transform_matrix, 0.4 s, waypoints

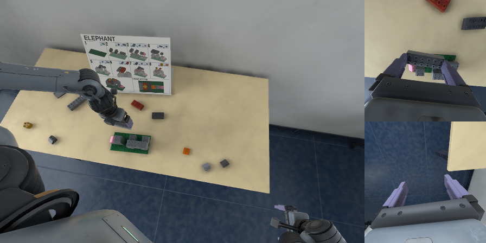R 329 -330 137, 0 0 -100, 84 54 0, 94. L 262 437 112, 0 0 -100, 40 -92 0, 89. Base. Camera 205 34 863, 29 22 -93, 60 -80 0
right matrix: -0.541 0.841 0.001 0.329 0.841 0.541 0.004 -0.330 0.003 0.003 -1.000 0.137; gripper: 0.094
left matrix: 0.919 0.395 0.000 0.262 0.395 -0.919 -0.001 0.437 0.000 0.001 -1.000 0.112; gripper: 0.089
base: 0.000 0.000 0.000

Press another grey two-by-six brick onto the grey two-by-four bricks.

left matrix: 0.864 0.503 0.001 0.263 0.503 -0.864 0.001 0.352 0.001 -0.001 -1.000 0.106; gripper: 0.079
